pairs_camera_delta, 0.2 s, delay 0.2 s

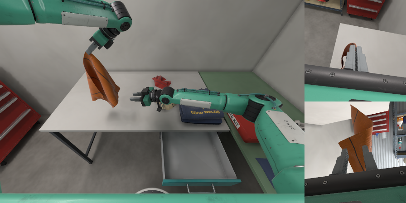R -110 -27 658, -90 1 44, -30 71 -63, 31. L -288 -231 511, -80 42 42, 0 -71 70, 2. Base. Head 0 45. Camera 1469, 0 -70 -71

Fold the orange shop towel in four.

R: position x=-8 y=+6 z=+9 rotation rx=-2.8 ry=-0.9 rz=+0.9 | L: position x=+2 y=+0 z=-2 rotation rx=-0.1 ry=-1.3 rz=+1.1 grip=-2 | base forward=+0 left=+0 turn_left=+0.0 | head pan=+0.0 tilt=+0.1
